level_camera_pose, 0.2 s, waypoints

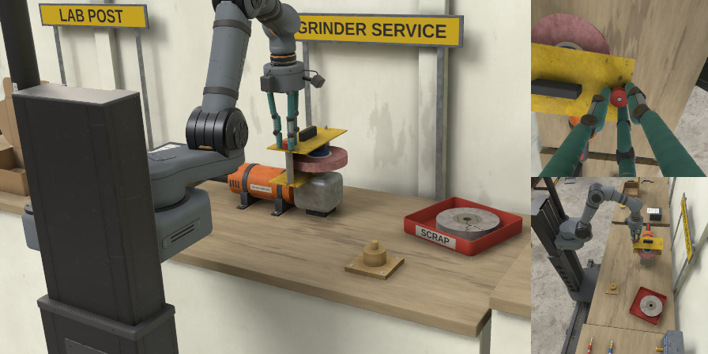R 23 532 1766, 0 100 1, 30 1 -95, 28. Camera 753, -2 33 94, 100 6 0
R506633692500600501530501405028

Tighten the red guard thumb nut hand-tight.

R506633692500600501482501402023
